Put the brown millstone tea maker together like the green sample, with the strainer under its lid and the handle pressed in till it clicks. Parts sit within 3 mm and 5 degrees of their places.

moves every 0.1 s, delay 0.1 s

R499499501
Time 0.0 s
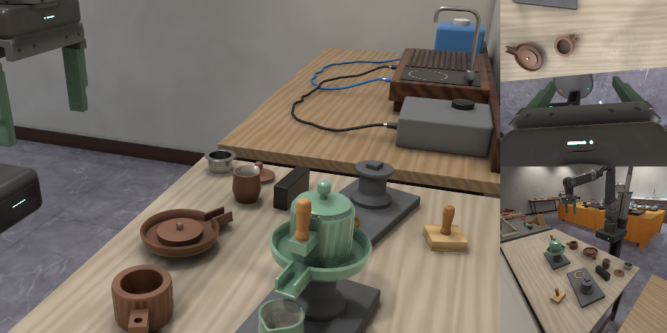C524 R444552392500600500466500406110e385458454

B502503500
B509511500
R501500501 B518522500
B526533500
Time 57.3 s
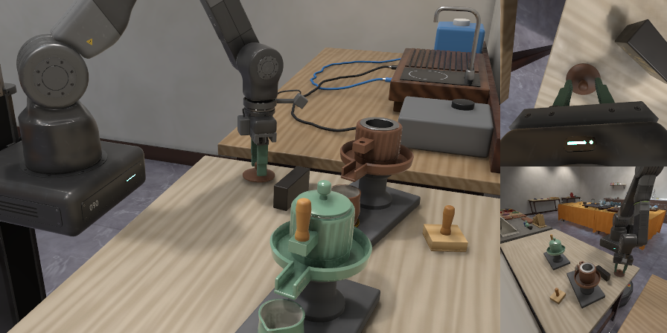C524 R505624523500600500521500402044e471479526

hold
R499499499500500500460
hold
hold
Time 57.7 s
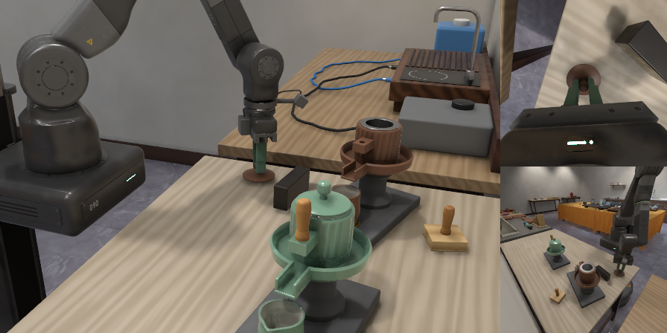C524 R506624523500600500521500402017e471479526

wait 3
R499489499
R500477498
R504465496
R509457494
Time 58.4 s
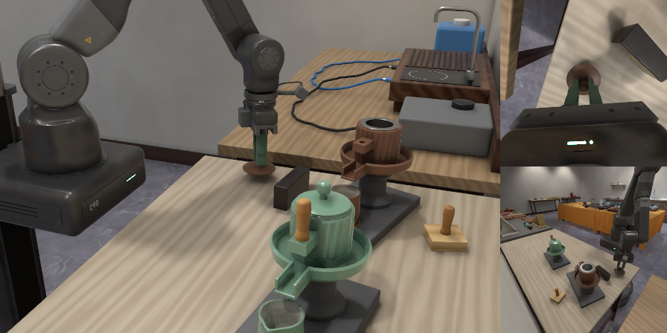C524 R506617522500600500521500402016e468476524

R514454490
R520454486
R524457483
R527459482
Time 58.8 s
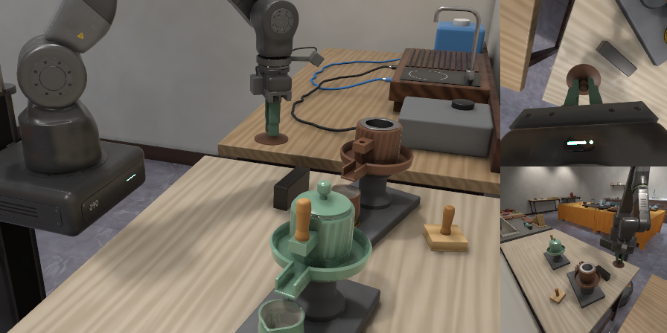C524 R513598518500600500521500402016e457468516

R530462480
R532464478
R534467477
R535470477
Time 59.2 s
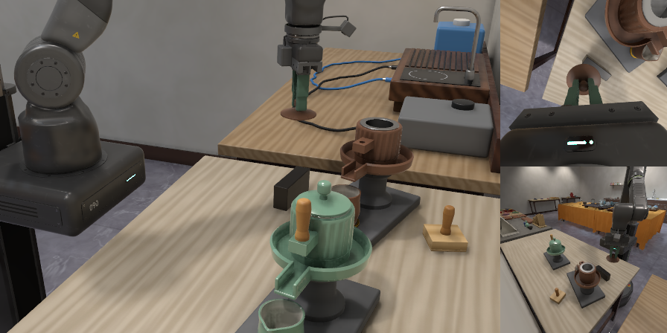C524 R527582509500600500521500402016e454465509

R537474476
R539477474
R541483473
R540489473
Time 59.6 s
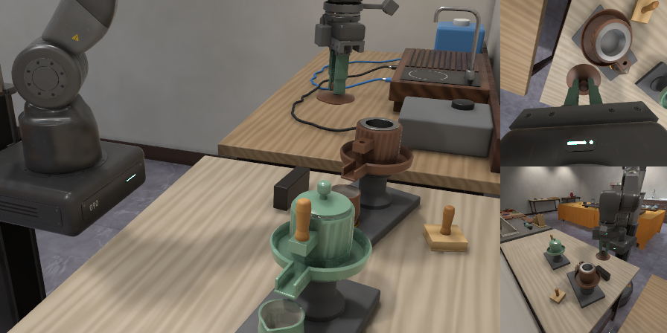C524 R543572499499600500521500402016e461468505

R536499475
R531508479
R521513486
R511512492
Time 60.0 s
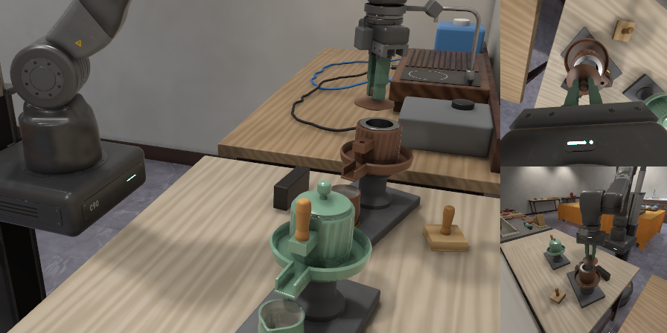C524 R558573489499600500521500402016e473476501

R503506496
hold
R499499500
hold
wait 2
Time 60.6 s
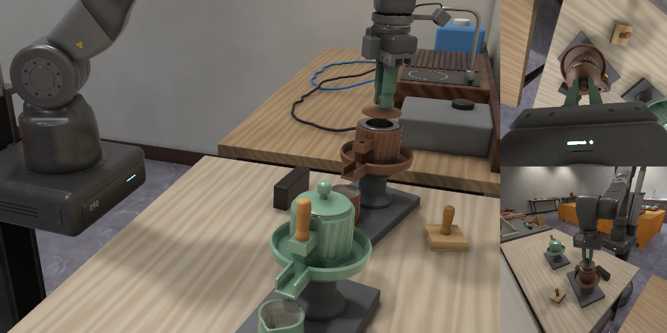C524 R561575488500600500521500402016e477479501

R498499500
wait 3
R498503499
R498507499
R498508499
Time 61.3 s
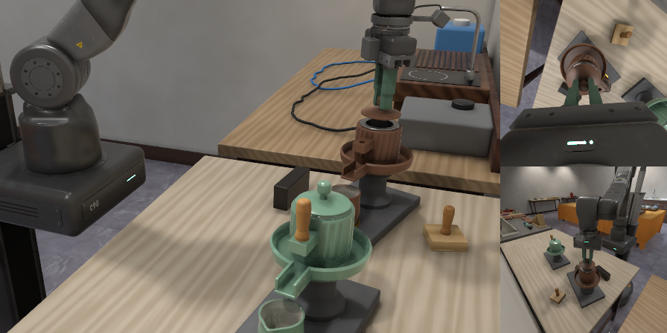C524 R560576488500600500521500402016e477479501

R498508500
R498507500
R499505500
hold
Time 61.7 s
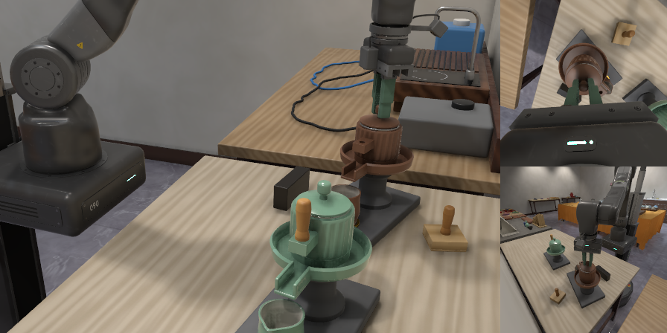C524 R560580488500600500521500402016e478480501

hold
R499500499500501500520
hold
hold
hold
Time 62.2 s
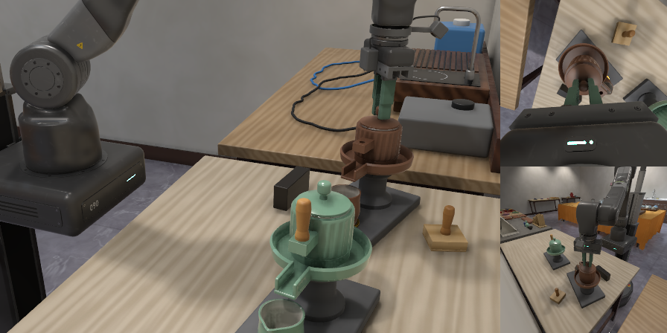C524 R560580488500600500521500402025e478480501

hold
hold
R499488500
R499477499
R502468496
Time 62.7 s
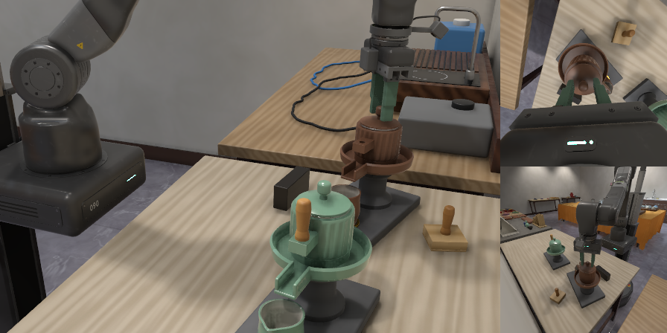C524 R560579488500600500520500402036e478480501

R507467490500500500508
R518479478
R527496467
R530514463
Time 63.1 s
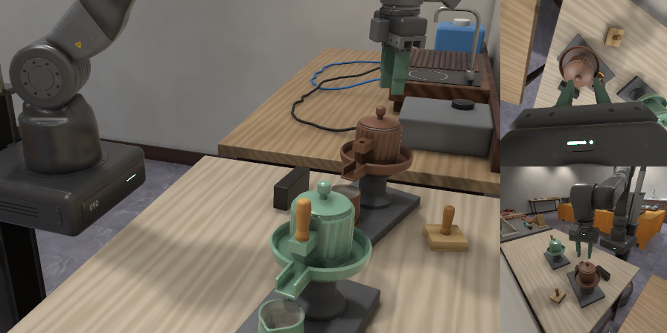C524 R564567483500600500520500402036e477479499

R528525465
R524532469
R522536472
R520540476
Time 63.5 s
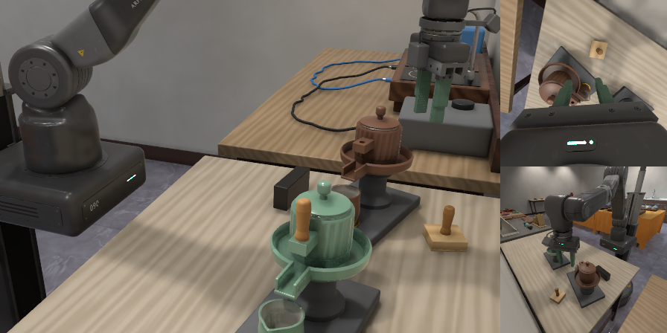C524 R577577468499600500520500402044e491493491

R517543479500500499500
R513541483
R509536487
R505528493
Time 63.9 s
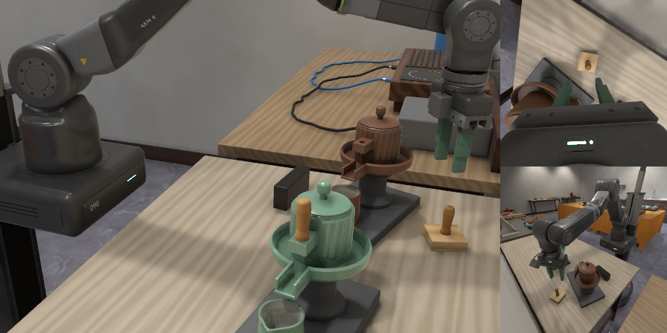C524 R584594459499600500520500402044e500507486

R502519496
R501508498
R500502499
hold
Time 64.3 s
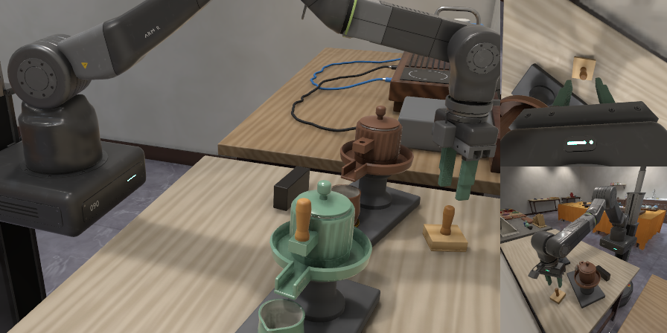C524 R586603457500600500521500402044e504513485

hold
R498506500
R498514501
R498522501
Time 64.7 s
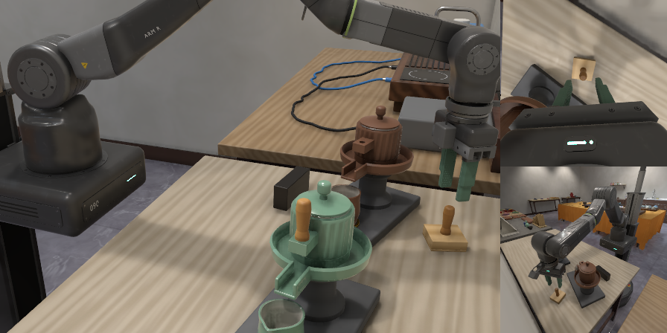C524 R586605457500600500520500402044e504513485

R499526501
R499527500
R499525500
R499518500
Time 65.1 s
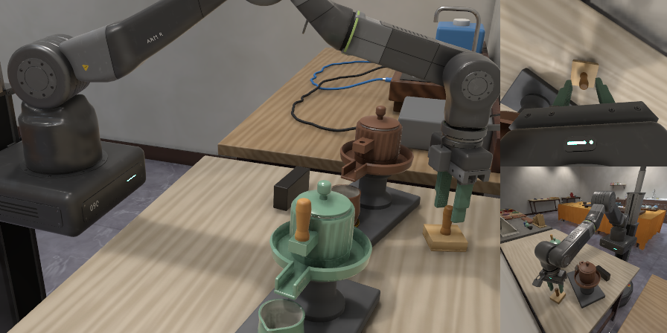C524 R586616457500600500520500402044e506518485

R499512500
R499505500
R499501500
hold
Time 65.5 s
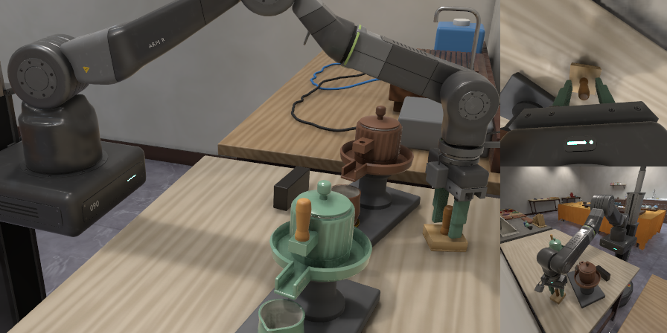C524 R586622457500600500520500402044e508521484

R499499500500500500460
R499499500500500500460
R499499500500500500460
hold
R499499500500500500472
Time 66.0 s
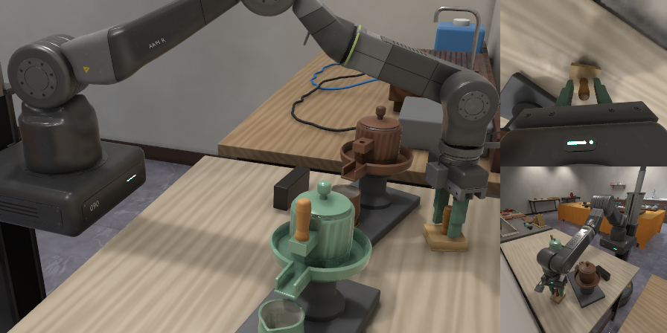C524 R586622457500600500520500402028e508521484

hold
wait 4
R499489499
R497477499500498500500
R491464500500494500500
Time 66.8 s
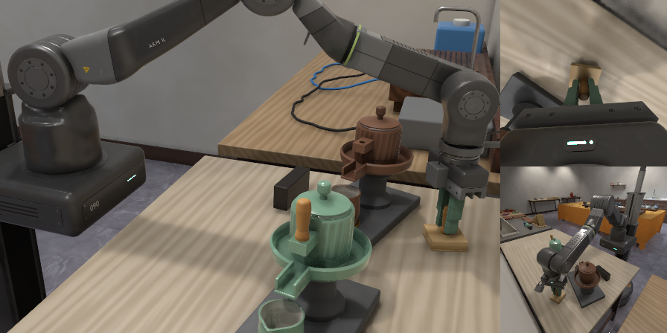C524 R586620457500600500520500402017e507521484

R484459500500491500500
R478455500500489500500
R472455501500487500500
R468455502500487500500
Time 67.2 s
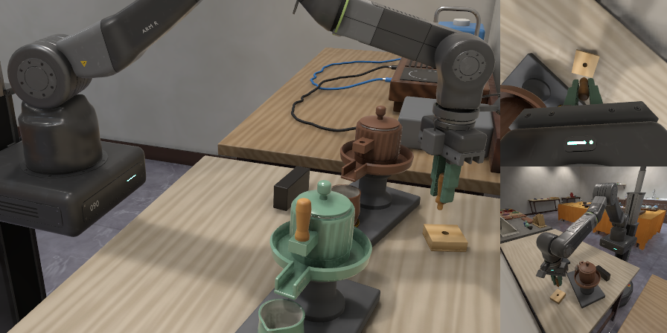C524 R581604457500600500532500405017e500507485

R466456503500487500500
R465459506500487501500
R463461509500487501500
R462466515500487501500
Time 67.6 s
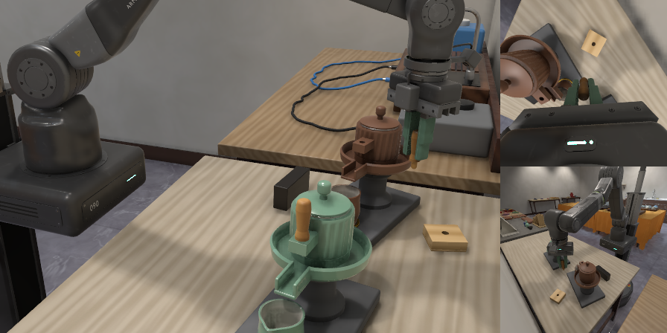C524 R567586459500600500550499413017e486489487

R463472521501487500500
R471487528501488500500
R480502531500490501500
R491511526500492501500
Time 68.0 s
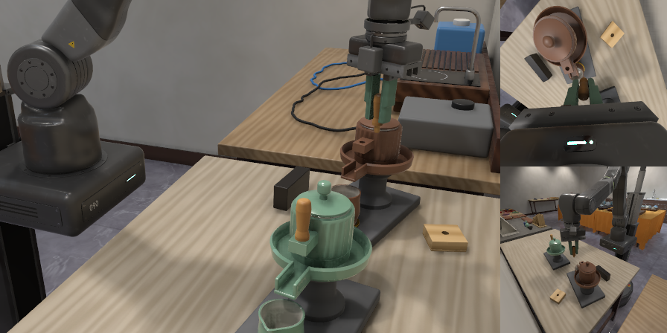C524 R552575467501600500565500424017e472475491

R498511518500495500500
R499506509
R499501502500499500500
R499499499
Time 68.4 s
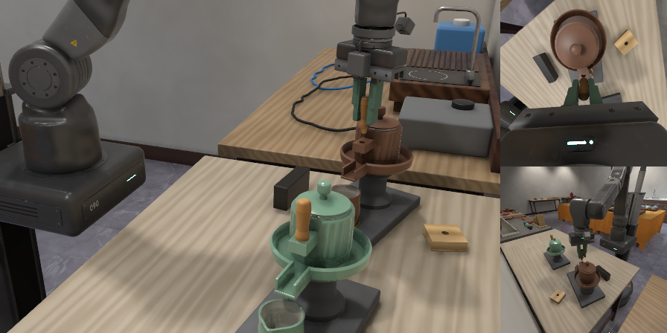C524 R550579475500600500571500430017e471475495

hold
R499500500
R499503500
R499507500
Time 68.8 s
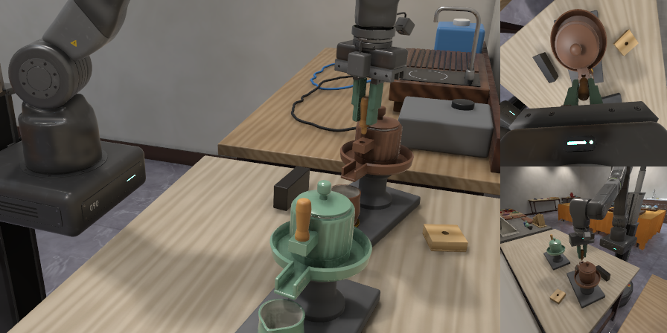C524 R550579475500600500572500430017e472475495

R499509500
R499508500
R499507499
R498505499
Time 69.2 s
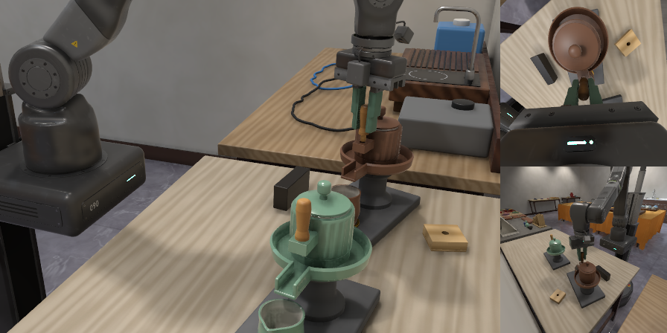C524 R550583475500600500572500430017e473476495

R498503500
hold
hold
hold
R499502500
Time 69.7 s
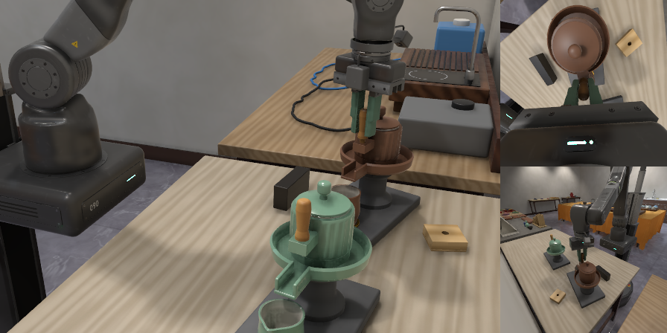C524 R550584475500600500572500430017e474477495

R499506500
R500507500
R501505501
R500504502
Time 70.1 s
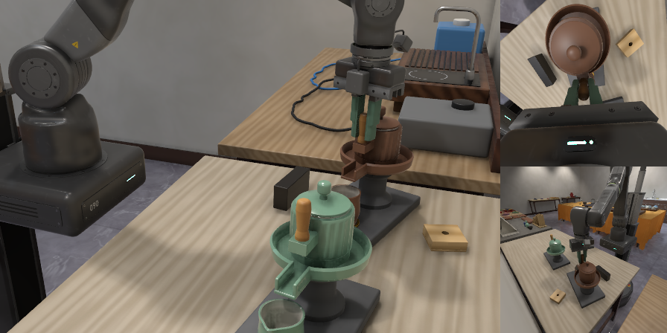C524 R550586475500600500572500430017e475477495

R500506502
R499508501
R499508501
hold
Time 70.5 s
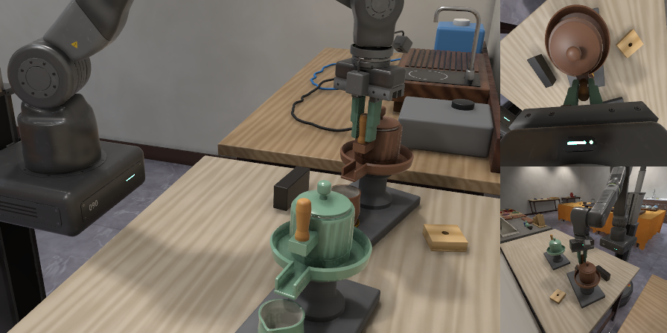C524 R550587475500600500572500430017e475478495

hold
R499503500
R498500499500500500515
R498499499
hold
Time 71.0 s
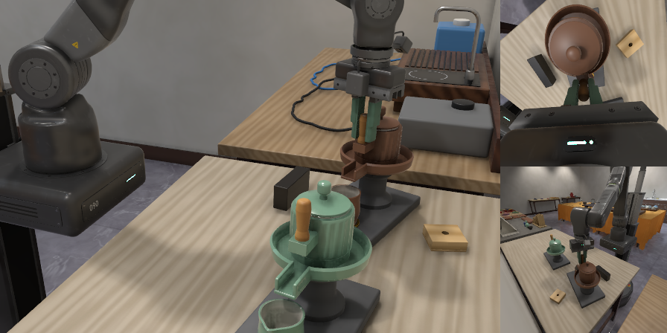C524 R550587475500600500572500430017e475478495

R498499500
hold
hold
hold
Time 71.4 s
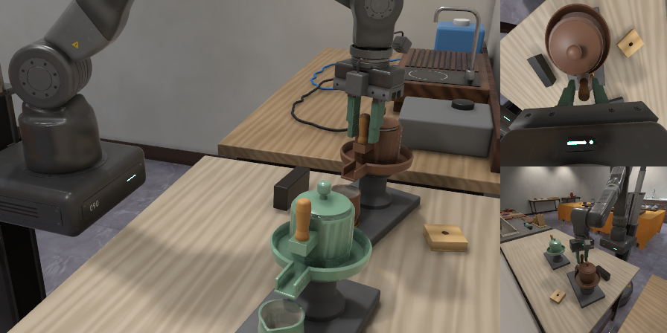C524 R550587475500600500572500430032e475477495

hold
R499489500
R499477500
R498465500
R496459500500500500538
R485458502
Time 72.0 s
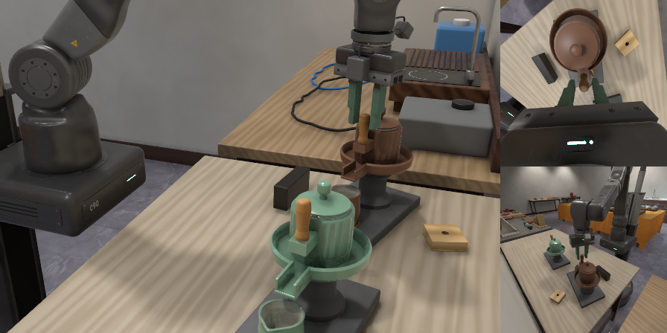C524 R550578475500600500572500430032e471475495

R473463504
R466471506
R467480506
R474487505
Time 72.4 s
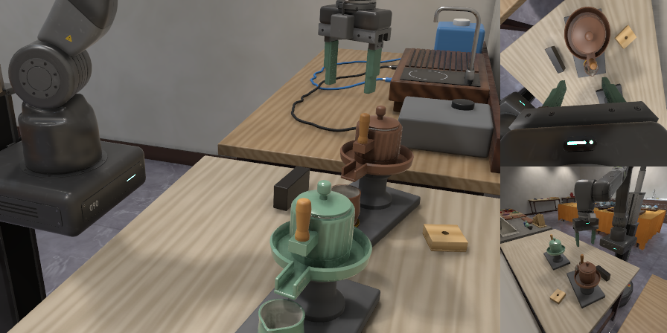C524 R541563477500600500572499430070e458467496

R482491503
R490495501
hold
hold
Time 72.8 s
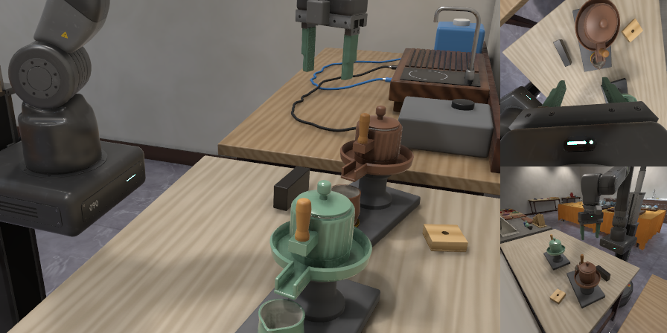C524 R533559478500600500572500430070e450463497

hold
hold
hold
hold
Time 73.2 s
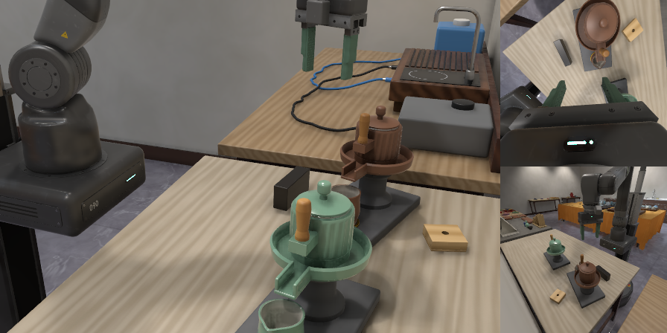C524 R533559478500600500572500430070e450463497

hold
hold
hold
hold
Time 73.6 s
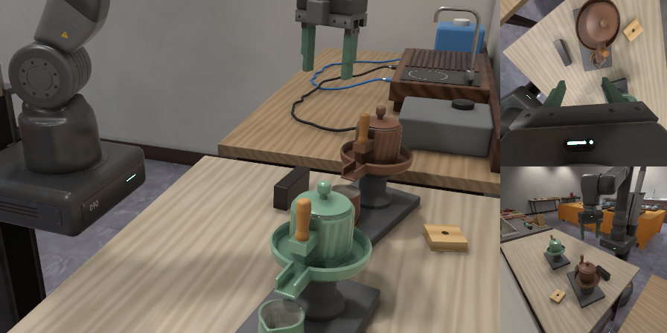C524 R533559478500600500572500430070e450463497

hold
hold
hold
hold
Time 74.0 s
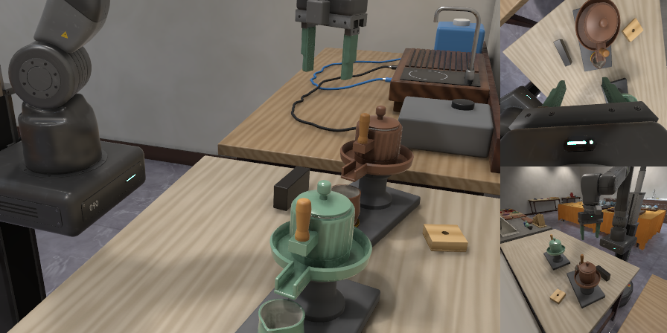C524 R533559478500600500572500430070e450463497

done
